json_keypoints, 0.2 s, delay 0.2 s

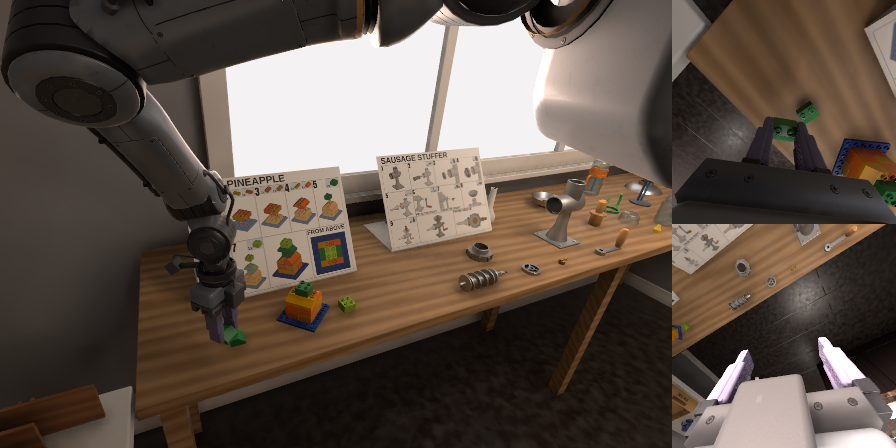R 428 -346 544, 0 0 -100, 0 -100 0, 94. L 252 532 72, 0 0 -100, 87 -49 0, 30. Base. Camera -302 386 595, 88 -10 -46, -9 -99 5
{"right": {"points": [428.2, -345.6, 664.3, 428.2, -288.7, 544.3, 428.2, -402.7, 544.3]}, "left": {"points": [252.2, 531.8, 192.3, 274.2, 519.6, 72.3, 230.4, 544.5, 72.3]}, "base": [0.0, 0.0, 0.000]}

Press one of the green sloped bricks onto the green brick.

{"right": {"points": [428.3, -345.8, 664.1, 428.3, -288.8, 544.1, 428.3, -402.8, 544.1]}, "left": {"points": [295.5, 473.6, 214.2, 299.5, 464.5, 94.2, 290.2, 482.3, 94.2]}}
